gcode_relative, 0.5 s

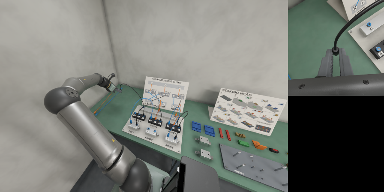R 439 -476 231, -31 -57 -76, -87 49 -1, 11. Base. Head -67 39. Camera -33 72 730, 31 -71 -63, -92 -40 0

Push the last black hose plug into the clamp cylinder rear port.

G91 G1 X-30.4 Y118.3 Z52.7 A-0.3 B0.2 C0.3 S0.0
